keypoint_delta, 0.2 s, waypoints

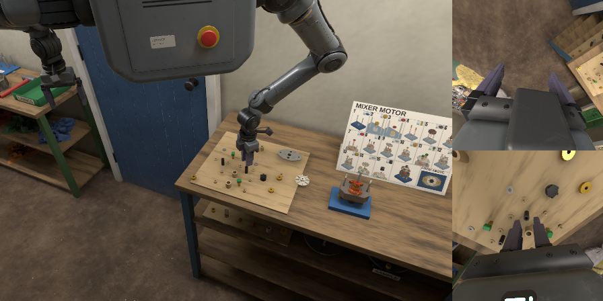R 74 911 985, 0 100 0, 44 0 -90, 26. L -564 611 971, 0 100 0, 98 0 22, 94. Base. Camera 995, -1 66 76, 100 1 0

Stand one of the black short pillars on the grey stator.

R499514501499500500499500500 L500500500500500501500500501 B500500500
